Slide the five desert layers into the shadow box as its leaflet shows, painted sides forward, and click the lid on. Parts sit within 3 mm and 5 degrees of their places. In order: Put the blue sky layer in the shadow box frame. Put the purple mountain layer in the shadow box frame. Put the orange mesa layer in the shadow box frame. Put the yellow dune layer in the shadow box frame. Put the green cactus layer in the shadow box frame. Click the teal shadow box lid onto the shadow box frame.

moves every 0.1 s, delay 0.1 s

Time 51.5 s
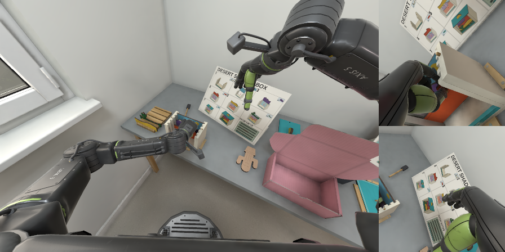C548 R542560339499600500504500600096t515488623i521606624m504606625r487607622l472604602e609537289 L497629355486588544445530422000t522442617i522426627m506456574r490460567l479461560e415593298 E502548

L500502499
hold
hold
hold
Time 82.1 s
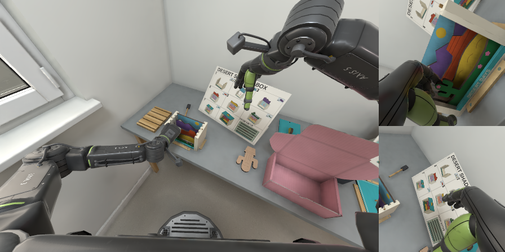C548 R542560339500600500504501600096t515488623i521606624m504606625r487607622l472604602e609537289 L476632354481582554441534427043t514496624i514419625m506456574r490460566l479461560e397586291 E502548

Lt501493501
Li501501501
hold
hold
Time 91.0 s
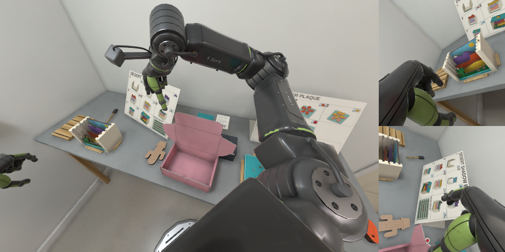C545 R471561343500600499444500583096t515488623i523606624m506606625r490540566l479539560e555538342 L365600298487592537509538408034t515487625i515420626m506456574r490460566l479461559e375557182 E466546

R496501496495502505500e502501500
R493502494491504507500e503501500
R490503491488505509500e502499499
R488504489484507511500e504500499
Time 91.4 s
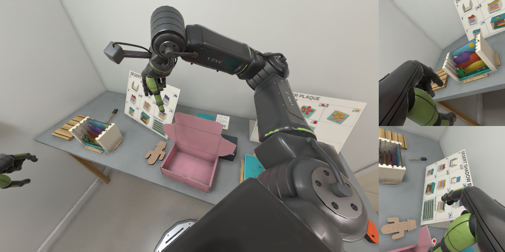C545 R468562342494599492447503585096t515488623i523606624m506606625r490540566l479539560e555539342 L365600298487592537509539408034t515487625i515420626m506456574r490460566l479461559e374557182 E466546

R485502487480509514500e506501499
R483500486477511516500e507501499
R482497486473514517500e507502499
R480493487468517518500e508503499
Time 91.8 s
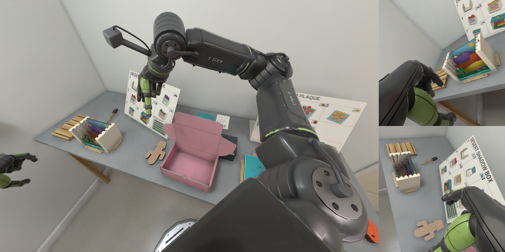C545 R461563335472590467456518588096t515488623i523606624m506606625r490540566l479539560e557539342 L365599298487592537509539408034t515487625i515420626m506456574r490460566l479461559e374557182 E466546

R479489489463519519500e509502498
R480483493460522519500e509502498
R481478499456524519500e509503498
R483474507452526519500e512501497
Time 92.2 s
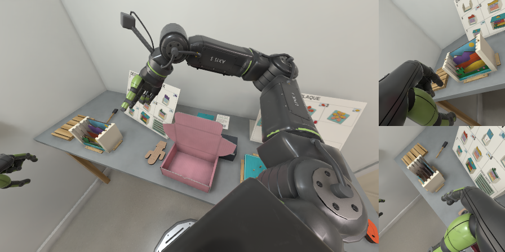C545 R450557330438552441471554579096t515488623i523606624m506606625r490540566l479539560e561539341 L365600298487592537509538408034t515487625i515420626m506456574r490460566l479461559e374557182 E466546

R486471517449527518500e511501497
R489469527446528518500e512502497
R494470537444529519500e511503497
R501472548443529520500e511505497
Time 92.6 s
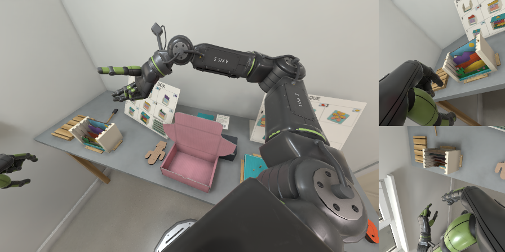C545 R441543337410489458474591532096t515488623i523606624m506606625r490540566l479539560e565540340 L365600298487592537509538408034t515487625i515420626m506456574r490460566l479461559e374557182 E466546

R509477556442528521500e510505497
R516484562442527522500e511502496
R524490566443527523500e511502496
R531497567446526525500
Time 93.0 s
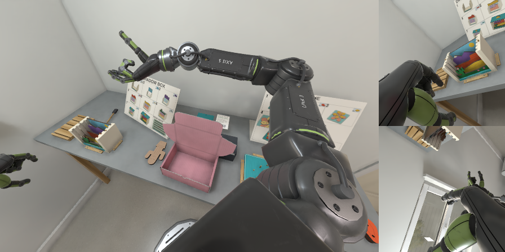C545 R444531364416452526446579470096t515488623i523606624m506606625r490540566l479539560e570541338 L365599298487592537509538408034t515487625i515420626m506456574r490460566l479461559e374557182 E466546

R536504565449525527500
R541510562453524528500
R545514556458524528500e508504497
R547518549462523527500e509502496
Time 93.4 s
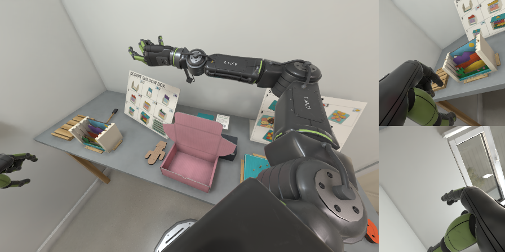C545 R461534395455471584411518458096t515488623i523606624m506606625r490540566l479539560e574542336 L365599298487592537509538408034t515487625i515420626m506456574r490460566l479461559e374557182 E466546

R547520542467522527500e506500497
R545522536472521526500e506501497
R542520529477519523500e506501497
R538519523481517520500e504502498
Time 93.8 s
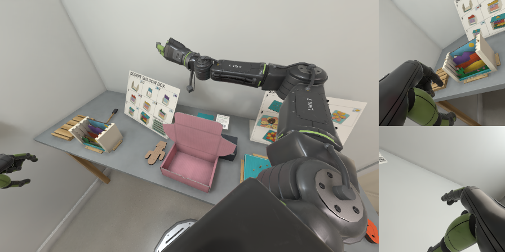C545 R482544415491508599406466494096t515488623i523606624m506606625r490540566l479539560e578543335 L365599298487592537509538408034t515487625i515420626m506456574r490460566l479461559e374557182 E466546

R533516517485515518500e504501498
R527514512488513514500e502501499
R520509508492510510500e500500500
R513506504495506506500
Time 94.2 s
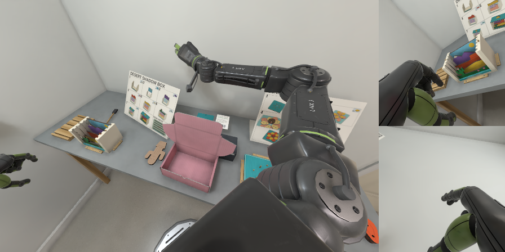C545 R497553423507532595421444525096t515488623i523606624m506606625r490540566l479539560e580544334 L365599298487592537509538408034t515487625i515420626m506456574r490460566l479461559e374557182 E466546

R507501501498503503500
hold
R500499499
R500499499500500500500
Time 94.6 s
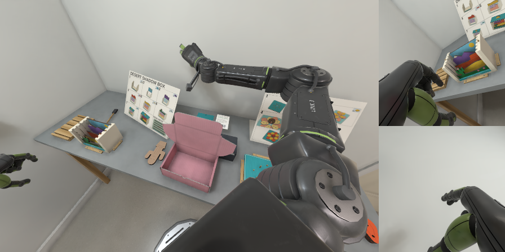C545 R501555424511537592426441532096t515488623i523606624m506606625r490540566l479539560e580544334 L365599298487592537509538408034t515487625i515420626m506456574r490460566l479461559e374557182 E466546

hold
R502501498498499500500t500510501i500486501m500489500
R505507494494497499500t500512501i500485501m500488500
R508513491489495498500t500513501i501487500m500488500
R511517490486494498500t500512500i501489500m500488500
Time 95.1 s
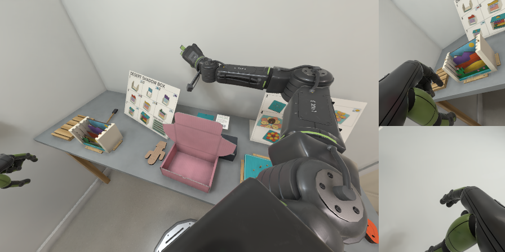C545 R502557424509541591425443533085t515496624i523594626m506598625r490540566l479539560e582544333 L365600298487592537509538408034t515487625i515420626m506456574r490460566l479461559e374557182 E466546

R511518489485494498500t500513500i500490500m500488500
R511520488484494498500t500511500i500495500m500488500
R511520488483493498500t500505500i500496500m500495500
R511520489483493498500t500499500i500499500m501500500
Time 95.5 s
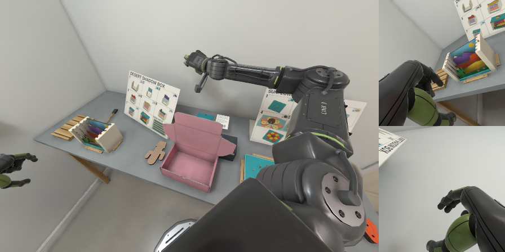C545 R506567419503560580420453538058t515510624i524582625m506584625r490540566l479539560e587543329 L365599298487592537509538408034t515487625i515420626m506456574r490460566l479461559e374557182 E466546

R512520490483494498500t500508499i500494499m500497499r500500499l500500499
R511520489483494498500t500502500i500499500m500498500r499500500l500501500
R510520489484493498500t500509499i500495500m500494499r500500499l500500499e503502498
R510520489484493498500t500498500i500502500m500500501r500500501l500500501e501504500
